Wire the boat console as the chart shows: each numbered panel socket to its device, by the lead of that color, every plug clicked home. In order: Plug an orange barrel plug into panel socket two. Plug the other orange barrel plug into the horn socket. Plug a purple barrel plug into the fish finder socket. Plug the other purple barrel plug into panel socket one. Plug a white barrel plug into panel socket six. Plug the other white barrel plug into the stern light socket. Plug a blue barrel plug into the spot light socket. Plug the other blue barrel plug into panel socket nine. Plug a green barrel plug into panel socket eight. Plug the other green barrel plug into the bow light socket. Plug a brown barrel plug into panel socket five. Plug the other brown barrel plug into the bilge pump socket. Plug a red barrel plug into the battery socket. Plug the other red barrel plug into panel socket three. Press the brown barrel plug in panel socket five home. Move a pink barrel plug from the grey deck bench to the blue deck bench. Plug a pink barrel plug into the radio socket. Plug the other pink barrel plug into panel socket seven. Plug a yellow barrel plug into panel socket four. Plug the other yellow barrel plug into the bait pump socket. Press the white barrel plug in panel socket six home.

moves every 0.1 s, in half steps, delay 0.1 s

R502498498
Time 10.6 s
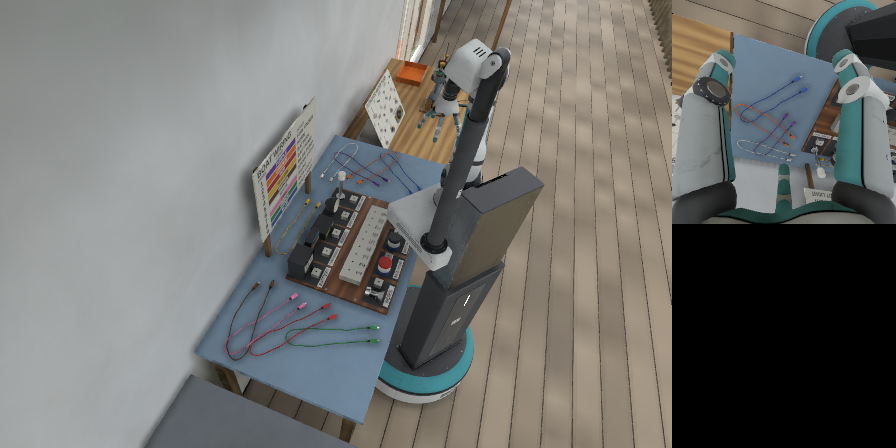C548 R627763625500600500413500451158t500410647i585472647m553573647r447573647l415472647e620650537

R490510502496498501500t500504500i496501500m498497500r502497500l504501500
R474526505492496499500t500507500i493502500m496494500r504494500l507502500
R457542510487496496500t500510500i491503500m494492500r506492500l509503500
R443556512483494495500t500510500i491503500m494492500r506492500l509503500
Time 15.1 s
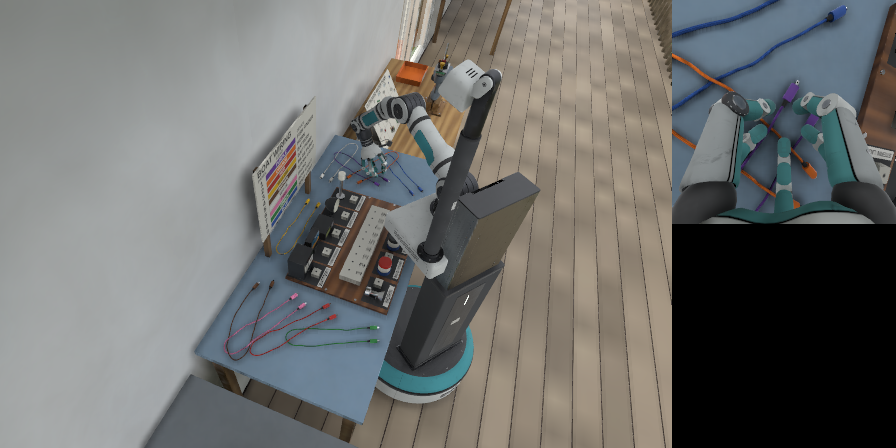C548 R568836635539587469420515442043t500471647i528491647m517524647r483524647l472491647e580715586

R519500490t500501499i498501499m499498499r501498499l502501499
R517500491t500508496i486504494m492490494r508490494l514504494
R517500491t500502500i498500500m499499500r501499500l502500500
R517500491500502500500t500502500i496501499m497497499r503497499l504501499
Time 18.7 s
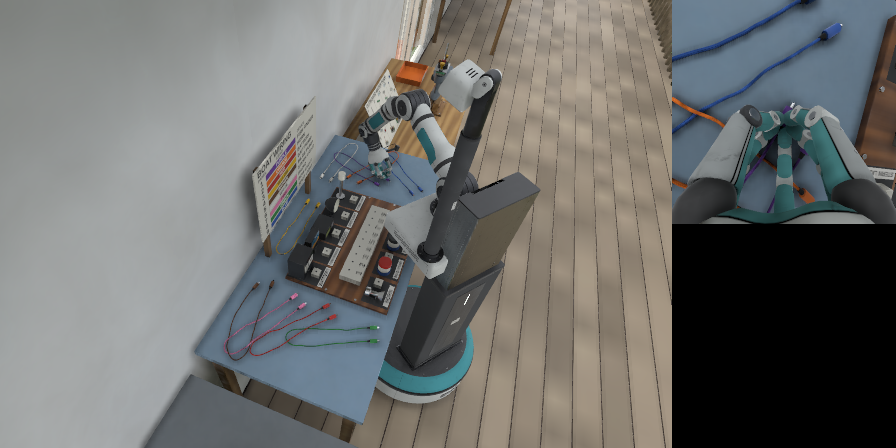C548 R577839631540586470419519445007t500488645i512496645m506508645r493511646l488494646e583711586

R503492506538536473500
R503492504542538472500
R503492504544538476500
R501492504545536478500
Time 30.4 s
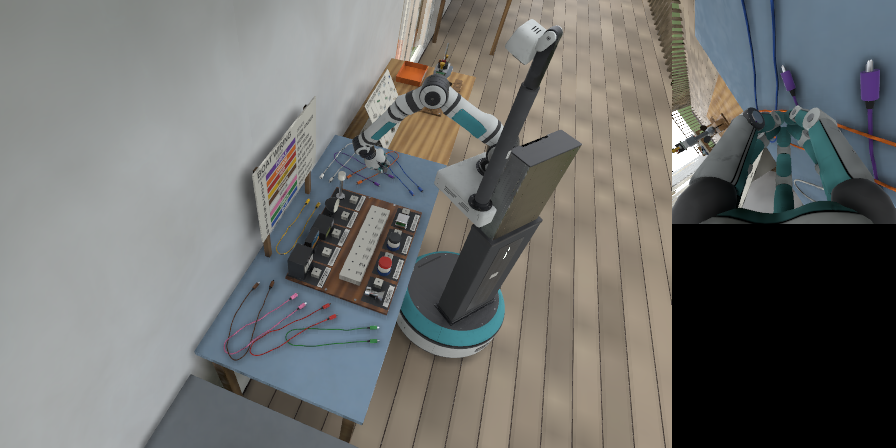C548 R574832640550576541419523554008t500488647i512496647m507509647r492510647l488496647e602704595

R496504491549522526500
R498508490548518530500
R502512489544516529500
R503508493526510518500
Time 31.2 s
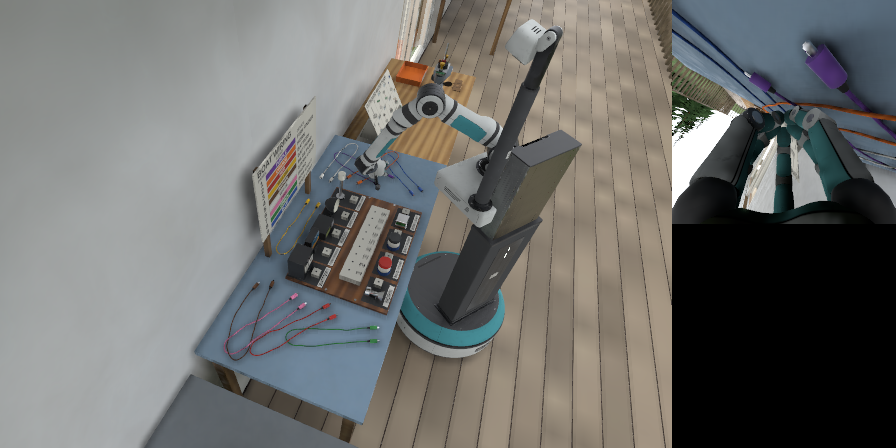C548 R572835638542564564431476569008t500488647i512496647m507509647r492510647l488496647e599707588

Rt500495499i503499499m503504499r498503499l496499499
R504496499t500492500i507498499m505506500r496506499l493498499
Rt500492501i508498500m505507501r495507500l492497500
hold
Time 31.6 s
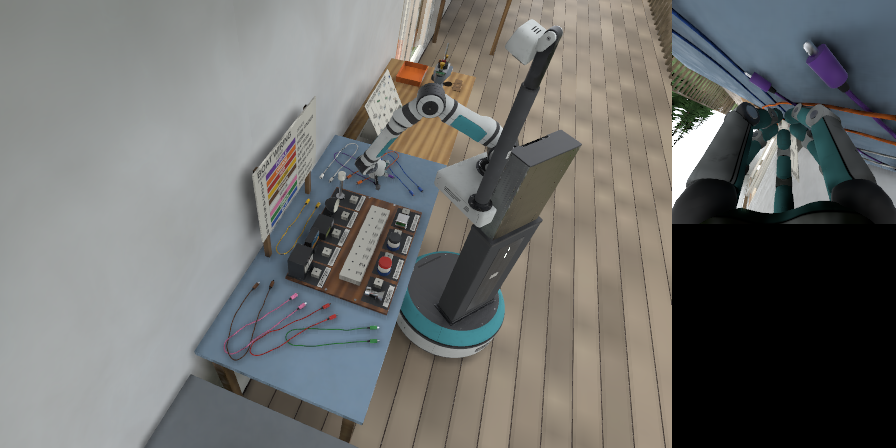C548 R572834638542565564431476569018t500482646i516495646m510514646r490514646l484495646e599707588

Rm502503500
Rl499500500
R502494500
R502492500
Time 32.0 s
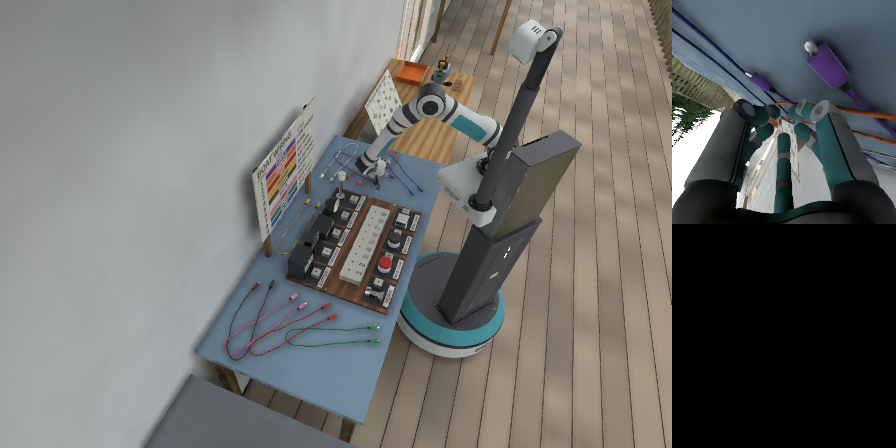C548 R572834638542565564431476569027t500479647i520494647m513517647r487518647l480493647e599707588

R502488498
R502482498
R502476500
R504474499
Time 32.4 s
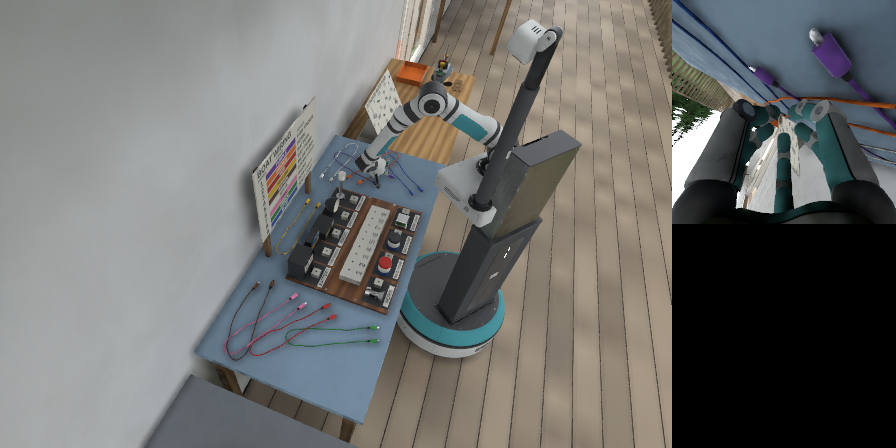C548 R572831638542565564431476569027t500479647i521494647m513517647r487518647l480493647e600705588

R504470499
R502472500
R502482500
hold
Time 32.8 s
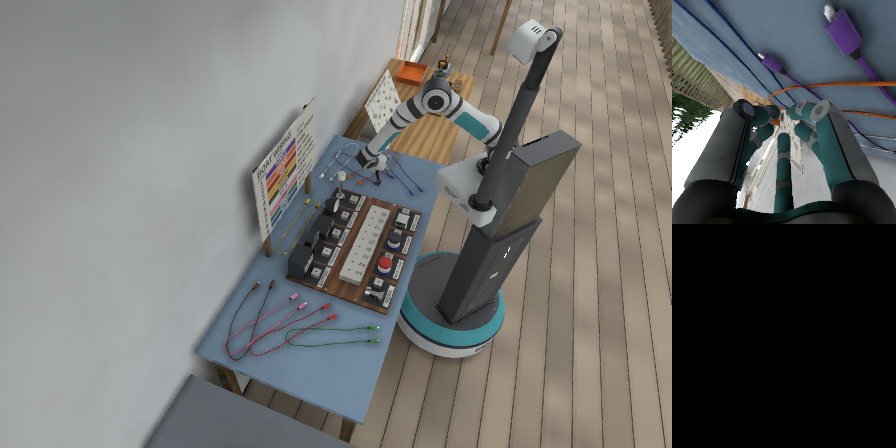C548 R572826638542565564431476569027t500479647i521494647m513517647r487518647l480493647e602701587

hold
R502498500 B500499500
B500490500
B500476501
B501462501
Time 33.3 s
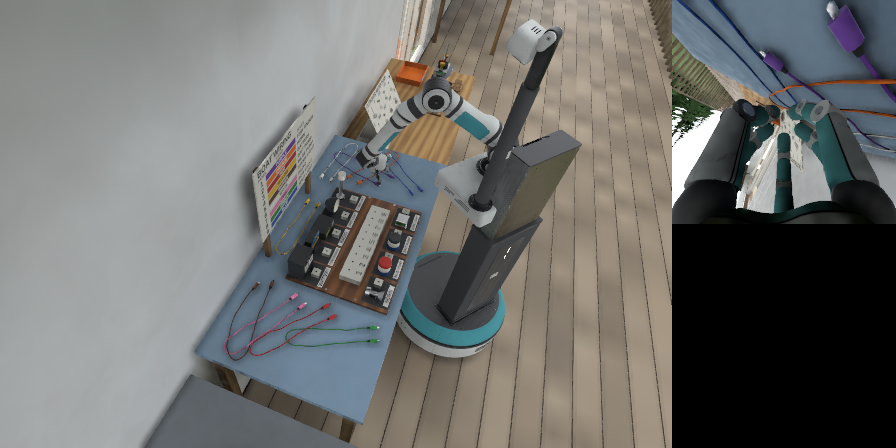C548 R573826638542564564431476569027t500479647i521494647m513517647r487518647l480493647e604700588

B501454501
B501456501
B500467500
B500483500
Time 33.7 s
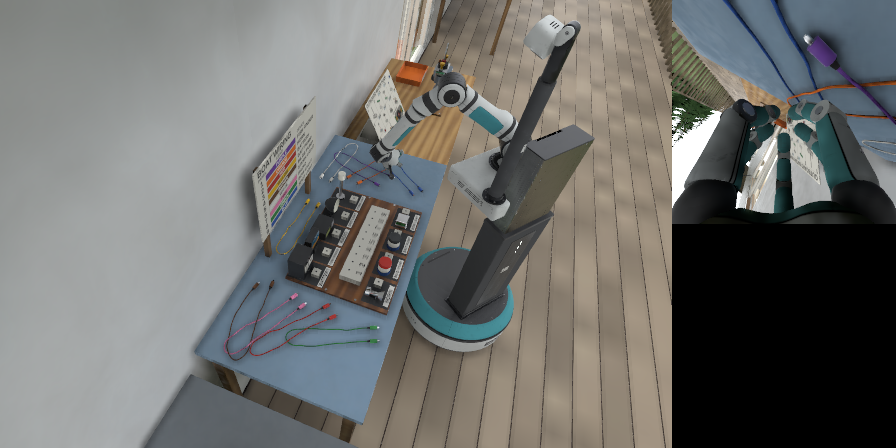C548 R592825649541565564431476569027t500479647i521494647m513517647r487518647l480493647e622700598

hold
hold
hold
hold
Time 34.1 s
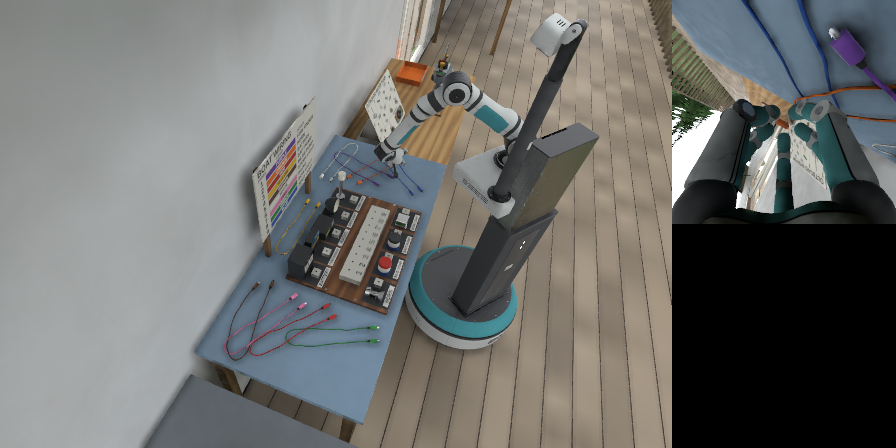C548 R592826649542564564431476568027t500479647i521494647m513517647r487518647l480493647e623701599

hold
hold
hold
R491500496484494489500
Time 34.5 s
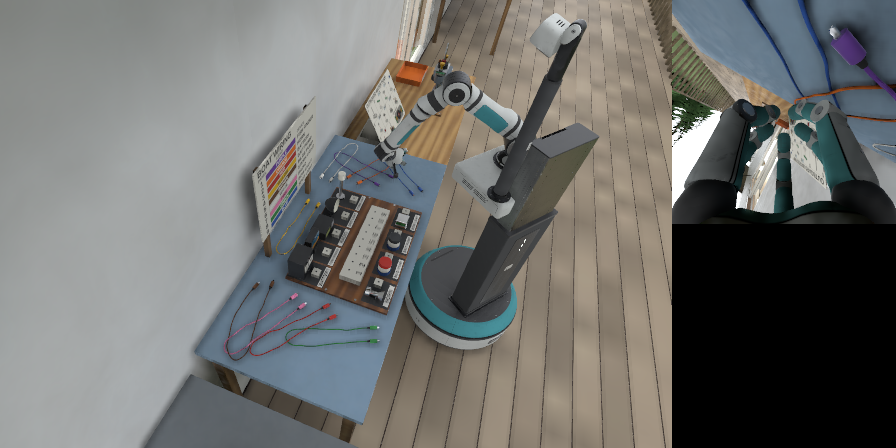C548 R593826649541565564431476568027t500479647i521494647m513517647r487518647l480493647e623700599

R482500493467486476500
R480500493460484473500
R482500493459484477500
R485500495460482479500
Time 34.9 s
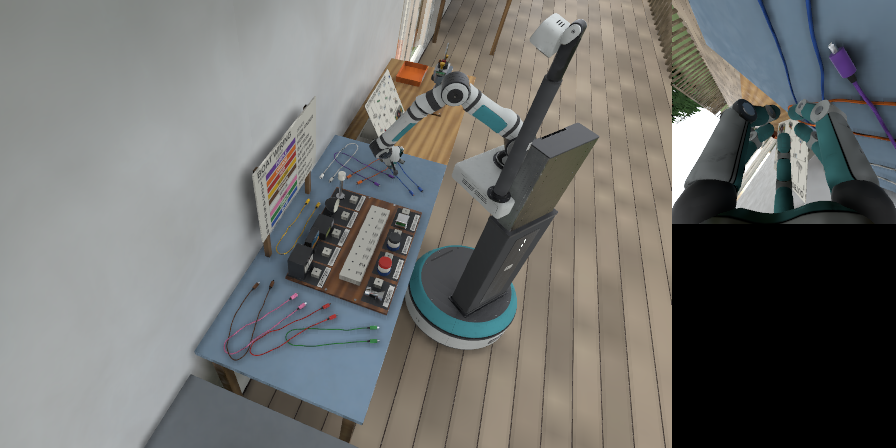C548 R589826648546570554424500565027t500479647i521494647m513517647r487518647l480493647e622702601

R487500496458482481500
R487500496456480484500
R487500496455480488500
R487500496455480490500
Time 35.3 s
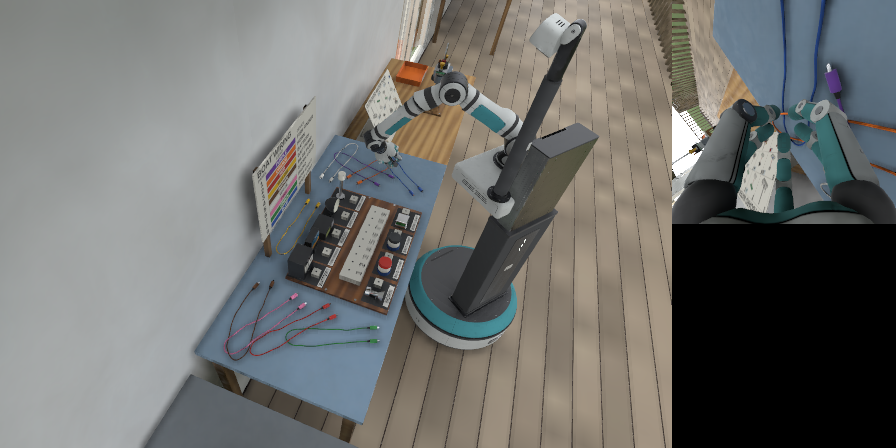C548 R586827647551577538418531548027t500479647i521494647m513517647r487518647l480493647e622704605

R489500496456478492500
R489500496457476496500
R489500498455476498500
R489500496455476500500
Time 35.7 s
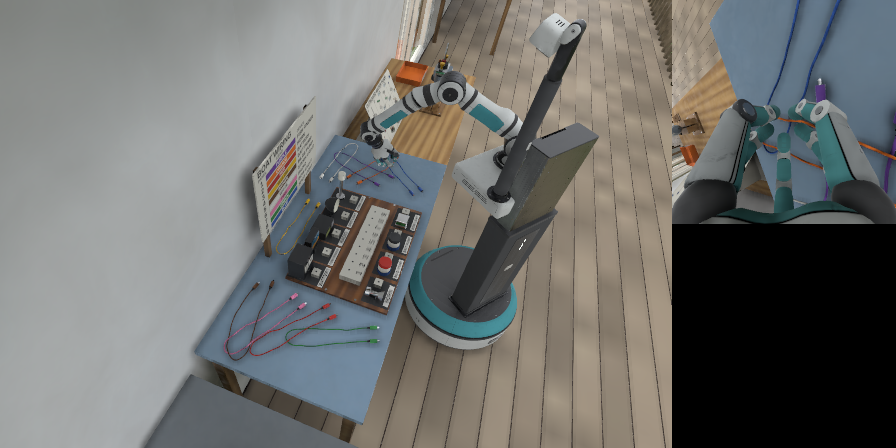C548 R583827645552584519415548521027t500479647i521494647m513517647r487518647l480493647e622706610

R489500496456476504500
R491502496456474506500
R491504498459474508500
R489504496459474510500
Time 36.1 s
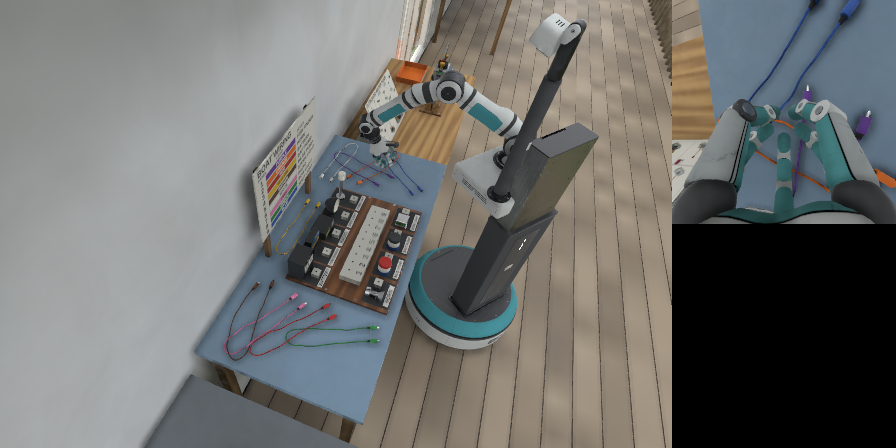C548 R580828644549587499413548487027t500479647i521494647m513517647r487518647l480493647e623709615

R489504498459474511500
R491508498460474515500
R491512498460476517500
R493518497466480514500
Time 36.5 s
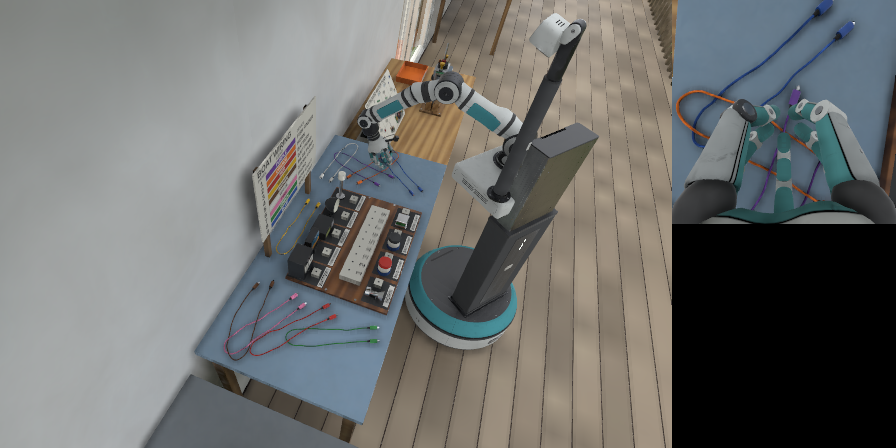C548 R576830643542588479416529454027t500479647i521494647m513517647r487518647l480493647e623714621

R498524498476484511500
R500514498487492506500
R502502498
hold
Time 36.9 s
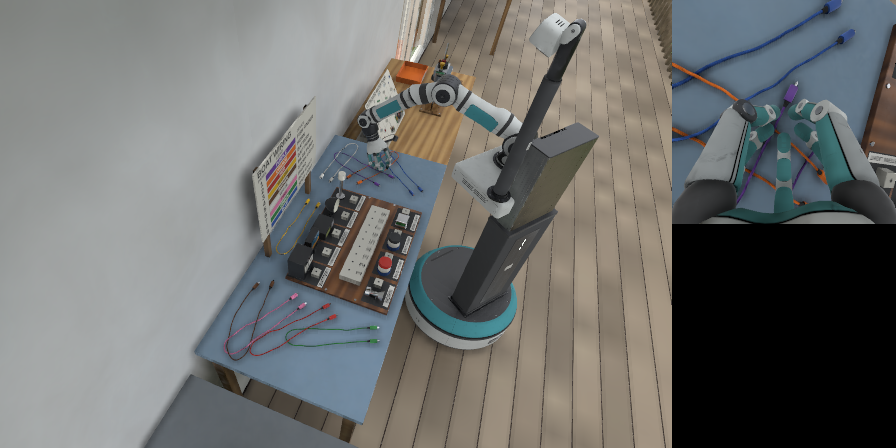C548 R575834642539587469420516443027t500479647i521494647m513517647r487518647l480493647e623718624

hold
R518502489500490500500
R533508480500484502500
R538514475500488502500
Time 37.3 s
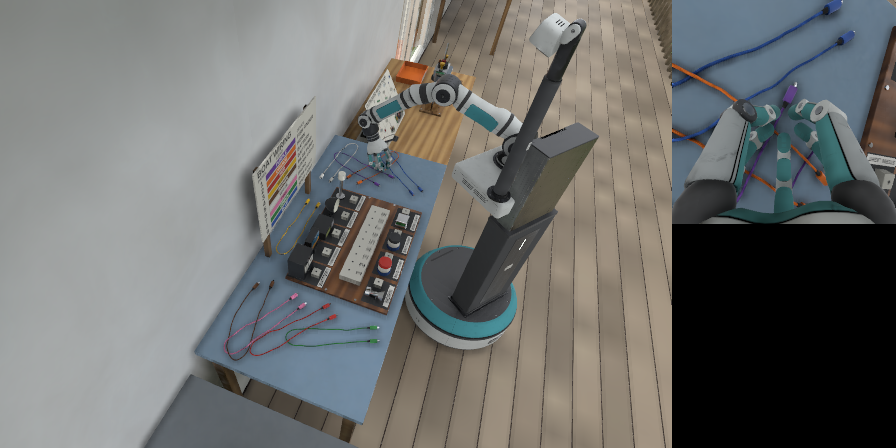C548 R577835641540586470421516440027t500479647i521494647m513517647r487518647l480493647e623717623

R536518475500496500500
R525518483
R513516494t500503500i498500500m499499500r501499500l502500500
R506512497t500506500i495501500m497496500r503496500l505502500
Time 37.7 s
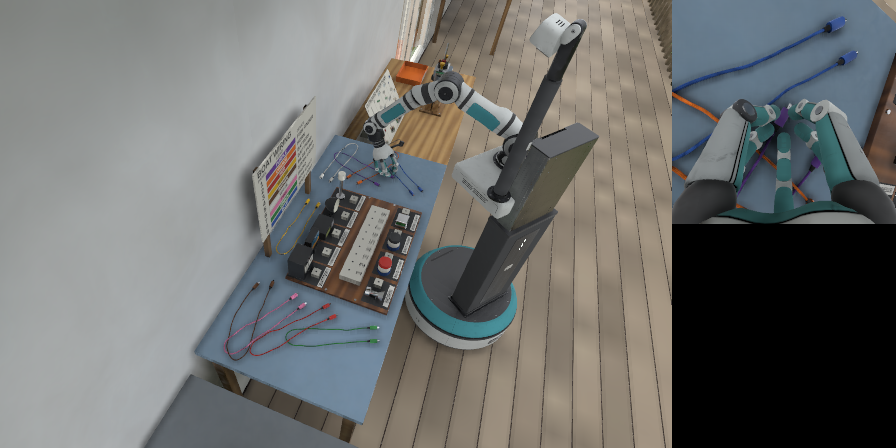C548 R583839636541587472424515436027t500479647i521494647m513517647r487518647l480493647e624713622

R504508499t500506500m495493500r505493500l505502500
R502504500t500506500i495502500m497496500r503496500l505502500
Rt500505500i494502500m497495500r500500499l501500500
R502500500i494502500m497496500r498501500l499500500
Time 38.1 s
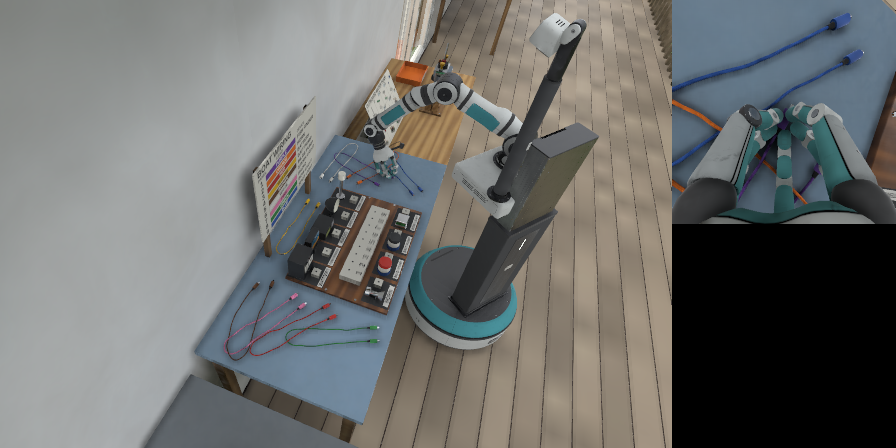C548 R584841636541587472424515436015t500485647i516495647m509513647r491514647l485494647e623715622

Rt500503497i496501497m497496497r503494497l504503497
R500500500t500503497i495502495m497496496r504492497l507503496
R500500502t500504498i493502496m497496497r505492497l508503497
Rt500503499i495501498m498498499r503494498l506503498
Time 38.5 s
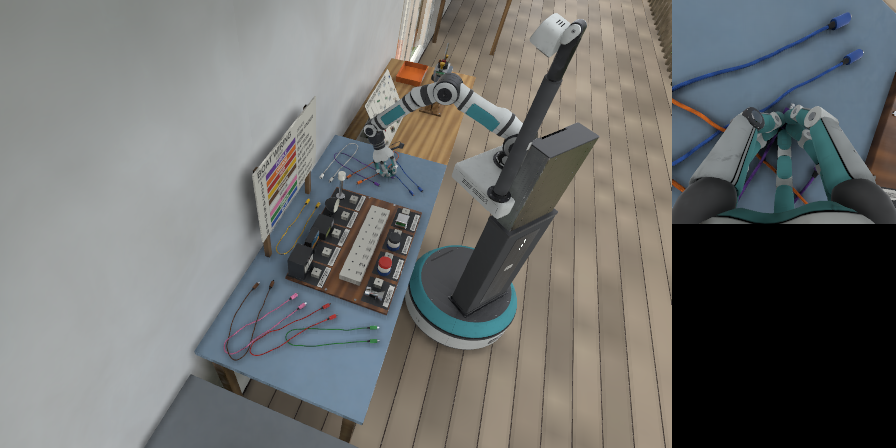C548 R584841636541587472424515436007t500490645i513496646m506508645r492512646l486494646e623715622

R502498500t500502500i496501499m499499500l504503499
R502500500t500502499i496501498m499498499l505503498
Rm499499499r502495498l504503498
Rm498498499
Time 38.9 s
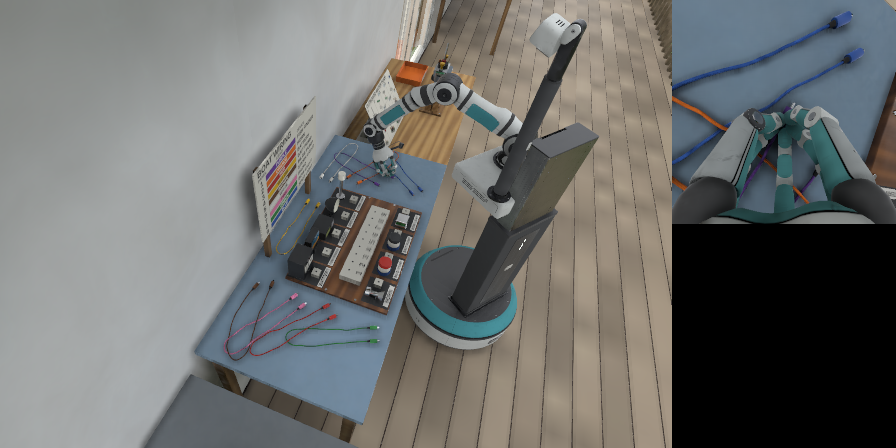C548 R583841637541587472424515436006t500490646i512496646m506508645r493512646l488494646e623715622

Ri495502497m498497498r503494497l505503497
Rt500503499i494502497
hold
hold
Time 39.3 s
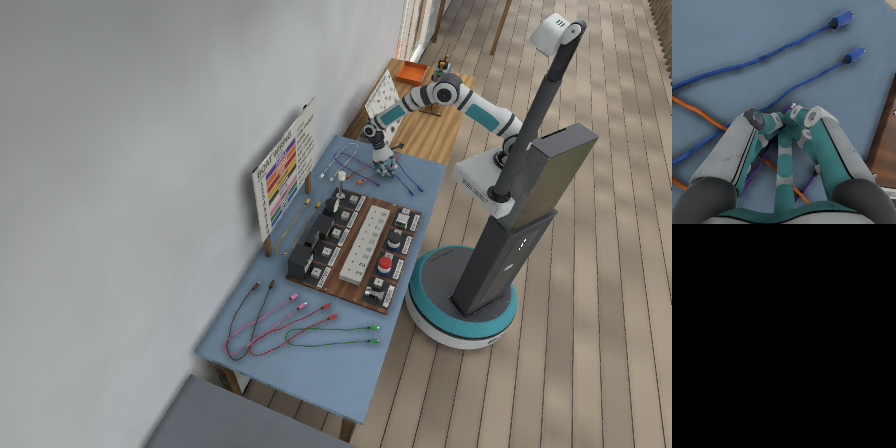C548 R583841637541587472424515436005t500491646i512496646m506507645r494512647l488495646e623715622

Rl506503497
R504502499
R504504499m497497498
Rr503493497
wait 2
R504498497
R504494497
R504488497
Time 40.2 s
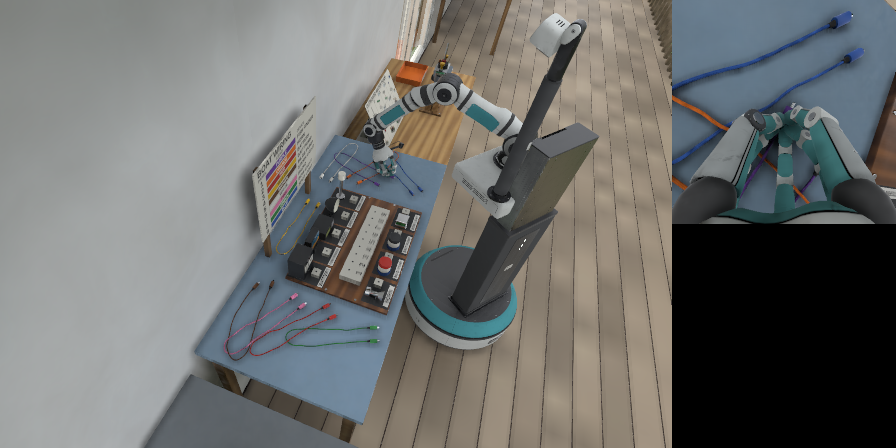C548 R583841637541587472424515436003t500491646i512496646m504507644r495511647l488495646e623715622

R504482499t500502499i496501498m500499500r501496498l504502498
R502486500t500498501i499500501m502502502r499499500l501501500
hold
Rl502501500
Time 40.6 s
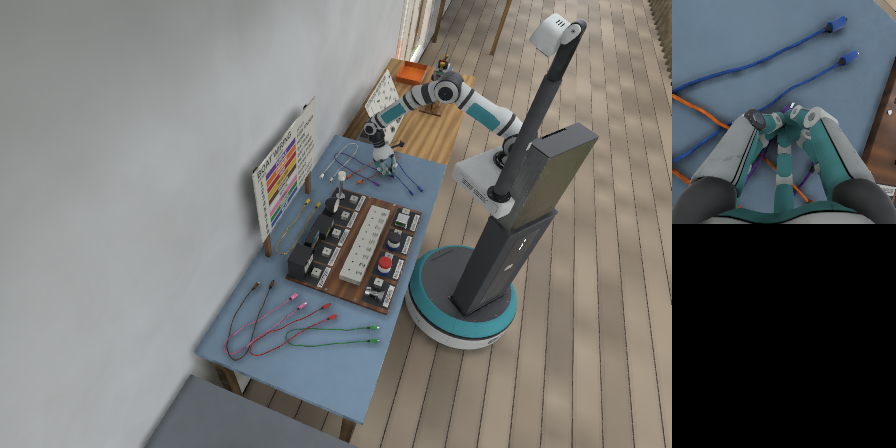C548 R583839637541587472424515436006t500490646i513496647m506507645r493511647l487495647e624713622

hold
hold
hold
hold
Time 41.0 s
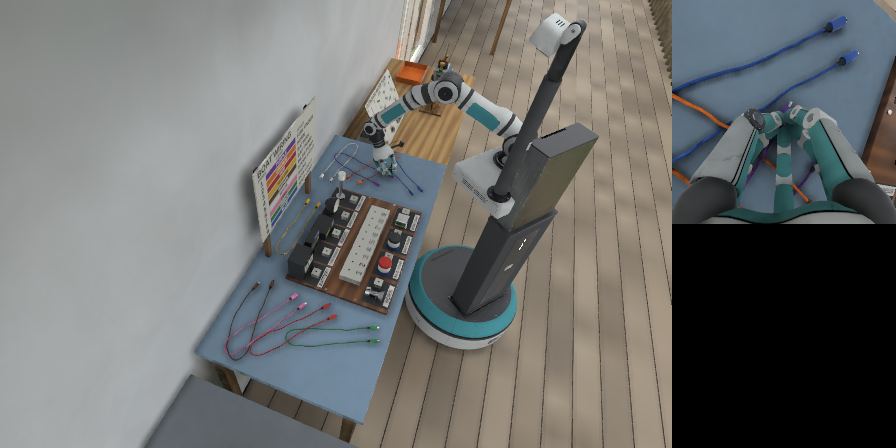C548 R583839637541587472424515436007t500489647i513496648m506508646r492511647l487495648e624713622

R498488500525508493500
R492480499550516487500
R489478496561520489500
R487480498562520495500
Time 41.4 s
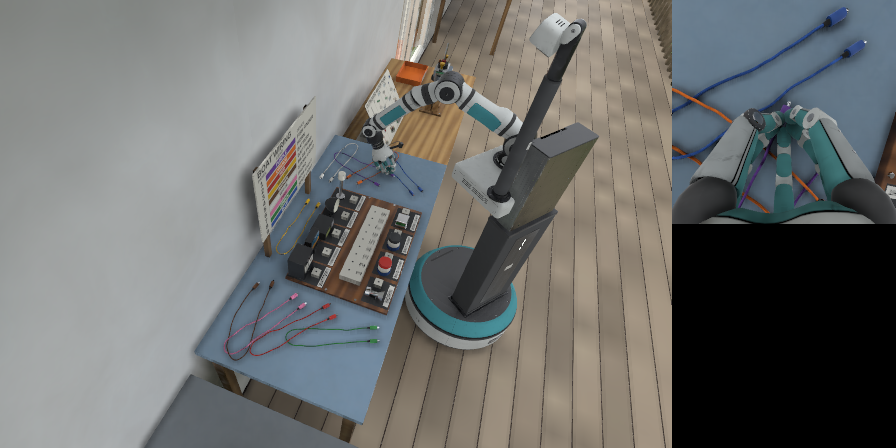C548 R582836637545589490421534449007t500489647i513496648m506508646r492511647l487495648e623711617

R486482501563520501500
R486484499562522507500
R485488497561520513500
R485490497558518518500
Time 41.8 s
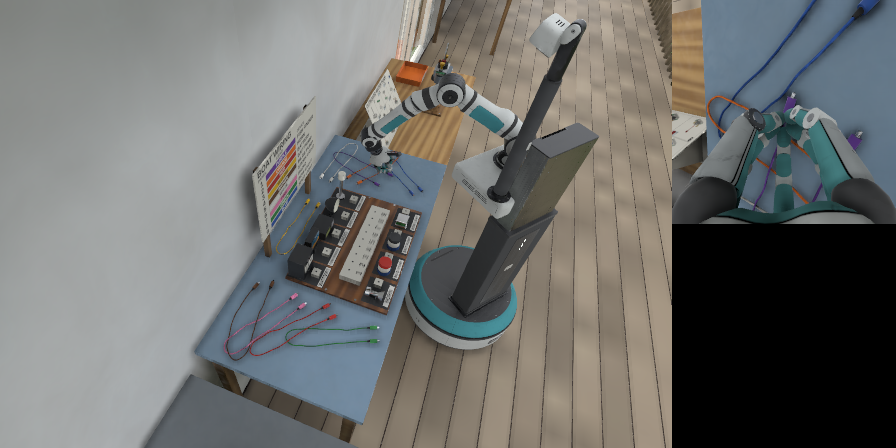C548 R578833638544586524414549483007t500489647i513496648m506508646r492510647l487496648e621707606

R487492496555518524500
R489494496554518531500
R489498496549516536500
R493502495544514539500
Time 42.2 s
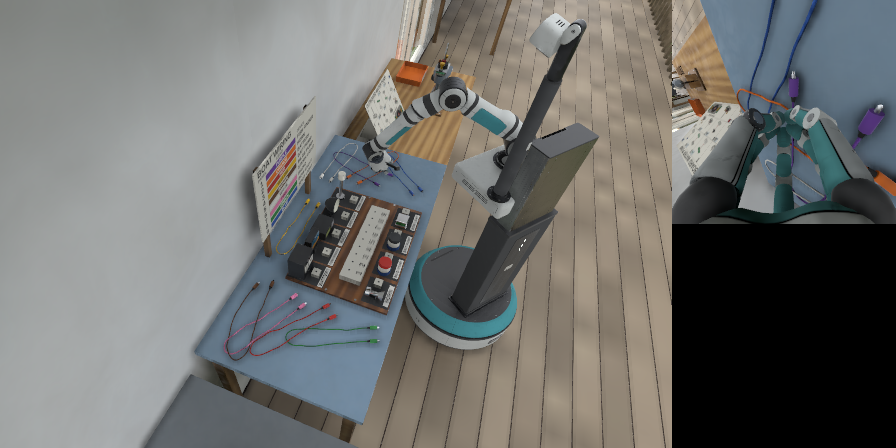C548 R575832638533578554406531512007t500489647i513496648m506508646r492510647l487496648e620705597

R495504497538512542500
R499506496535512545500
R504510497527510548500
R506512497520508545500
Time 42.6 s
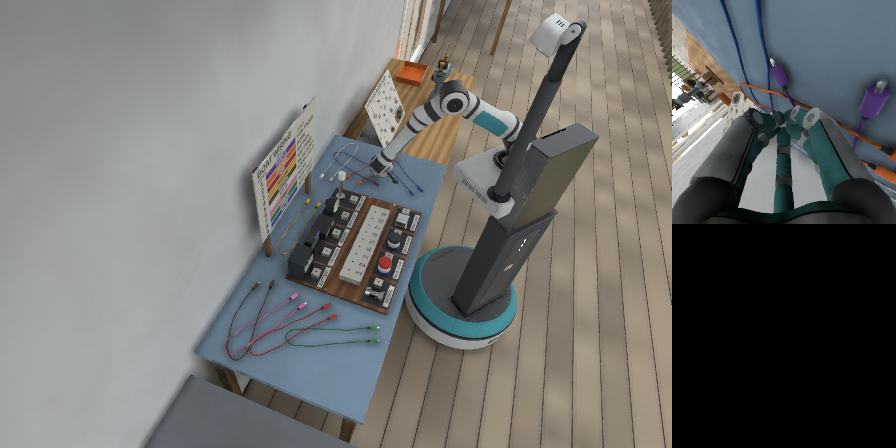C548 R573833638515568572403495525007t500489647i513496648m506508646r492510647l487496648e619705591

R504506497511506528500
R502502500
R502500502500500502500
hold
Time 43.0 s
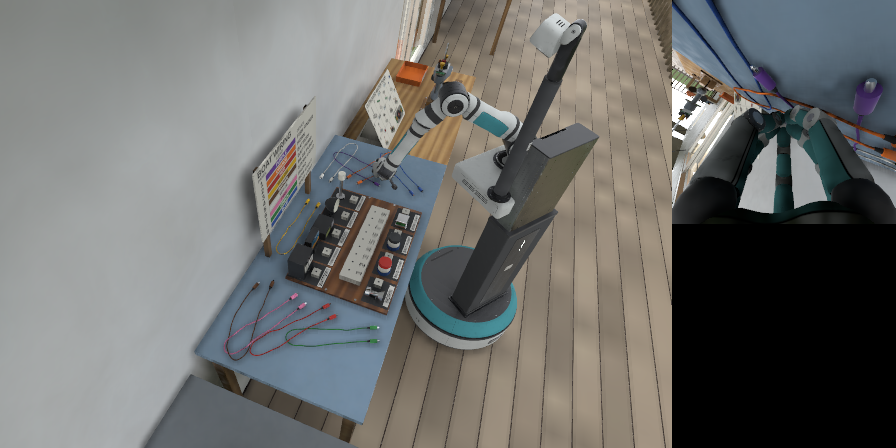C548 R573835638506565576407476527007t500489647i513496648m506508646r492510647l487496648e619705589

hold
R504474499t500498500i499500499m501502501r500500499l501501499
R504454499t500495500i503499499m503505501r498503500l497499499
R502464500t500492500i506498499m505507500r496506500l494498499
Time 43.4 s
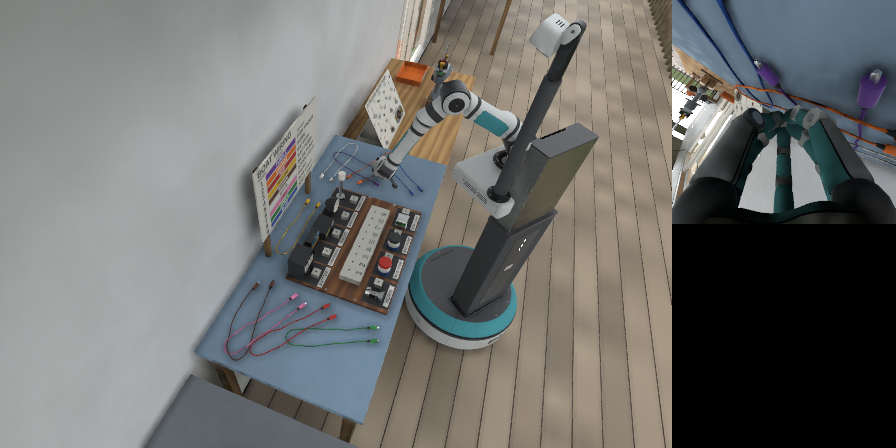C548 R573831638505565576407476527008t500488647i513495648m507509647r492510647l487496647e620703589

Rt500491500i507498500m505507500r496507500l492498500
Rr497505500l494498500
Ri503499500
B500499500
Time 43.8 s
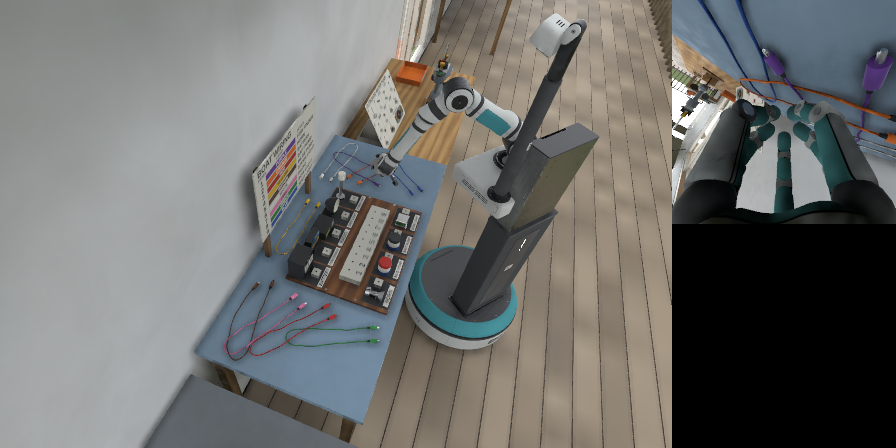C548 R573829638506565576407476527026t500479647i520493647m512517647r488517647l480493647e622700589

B500491500
B500476500
B500461500
B501454500
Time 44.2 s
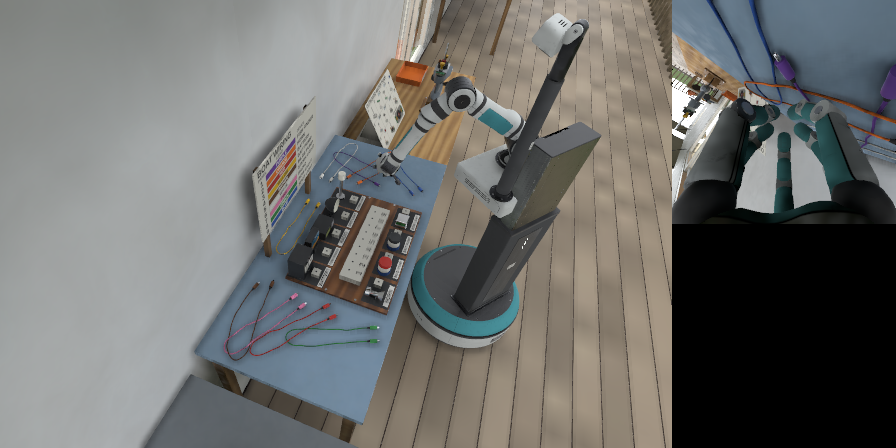C548 R578829641506564576407477527027t500478647i520493647m512517647r488517647l480493647e626700591

B501456500
B500466500
B500481500
R497500494
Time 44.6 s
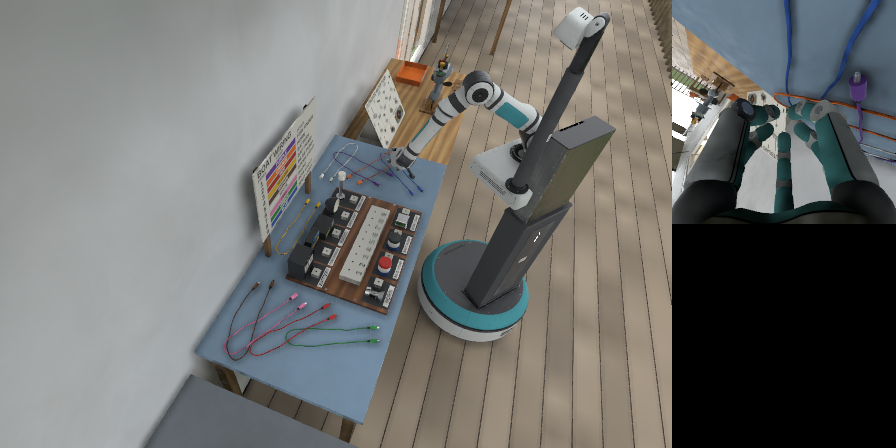C548 R594828651505565576407476527027t500478647i520493647m512517647r488517647l480493647e642700600

hold
hold
hold
hold
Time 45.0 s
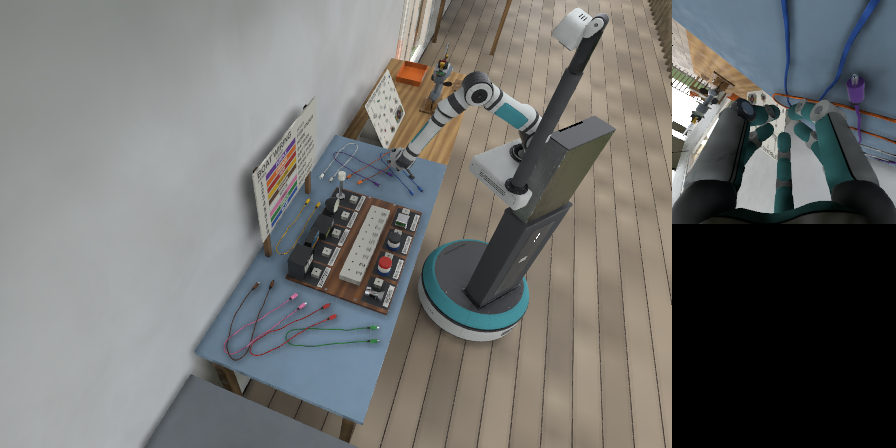C548 R594829650506564576407476527027t500478647i520493647m512517647r488517647l480493647e643701600

hold
hold
R503498495498500498500
R507500480489500482500
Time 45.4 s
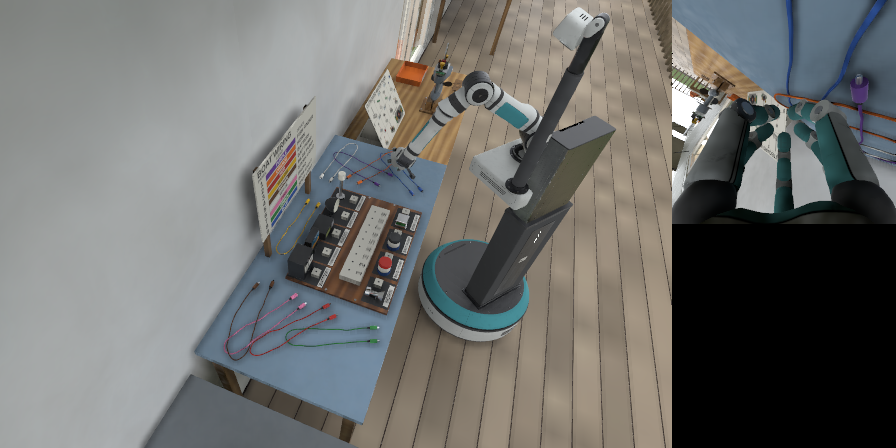C548 R594829650506565576407477527027t500478647i520493647m512517647r488517647l480493647e643700601

R508502466478500467500
R507504462469500463500
R508504464463502464500
R508504468457500467500
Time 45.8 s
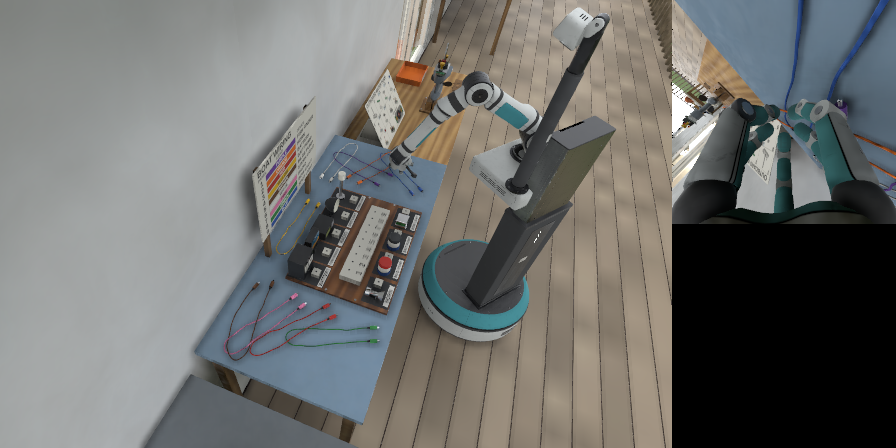C548 R596830643522574563404504529027t500478647i520493647m512517647r488517647l480493647e643701600

R507502472454500472500
R508500476451498478500
R508502476450498483500
R506502477449498487500
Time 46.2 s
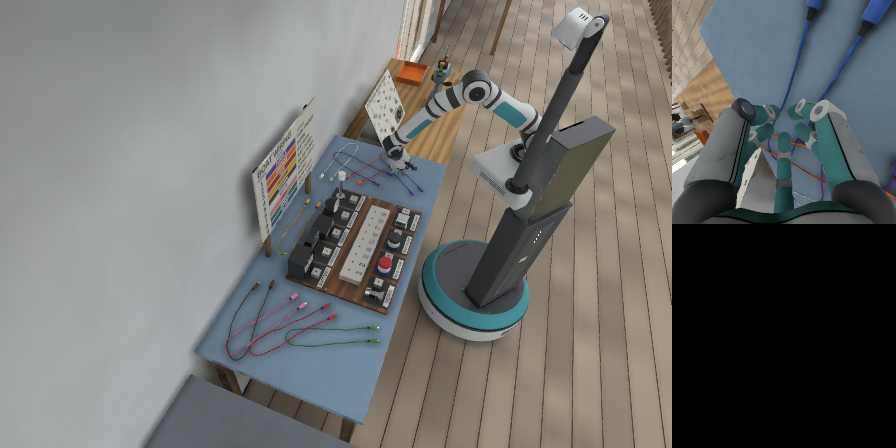C548 R598831636537586536407531521027t500478647i520493647m512517647r488517647l480493647e643702605

R506502479448496491500
R509500480446496496500
R511502480445496500500
R508502478446496504500
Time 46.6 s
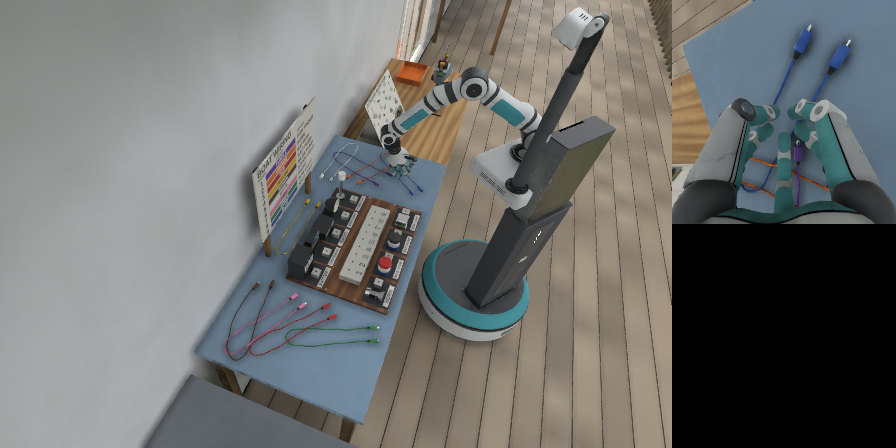C548 R599832630542591502409542503027t500478647i520493647m512517647r488517647l479493647e643703613

R508502478447496508500
R510504478447496512500
R510504476450496515500
R511504474450498517500
